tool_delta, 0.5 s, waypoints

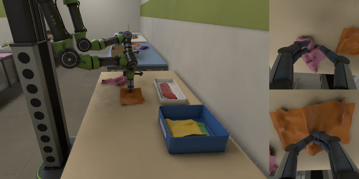R -30 472 1070, 0 100 0, 8 0 -100, 0, tips 0 -8 144, 12 3 145, -12 4 146. L -37 393 1346, 8 100 0, 6 0 -100, 30, tips 0 24 146, 12 -23 147, -12 -23 147. Base. Camera 524, 0 40 91, 100 0 0

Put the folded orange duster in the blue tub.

R517505340500500504500t500526485i500481490m500480488 L500500500t500500500i500500500m500499500 B500500500
